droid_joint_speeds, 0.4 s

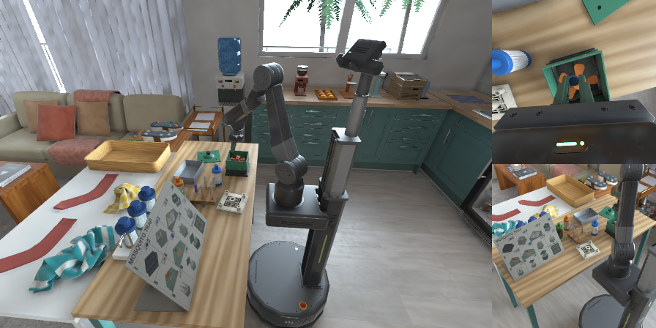R joints 39 30 98 7 42 149, 387 -323 155, 19 -4 -98, -22 -98 0, 16. Torso joints 514. Base. Camera 203 939 876, 7 -84 -55, -100 -8 0

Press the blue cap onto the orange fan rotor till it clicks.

[0.10, 0.03, 0.16, 0.03, -0.17, -0.07, 1.00, 0.000, 0.000, 0.000, 0.000]
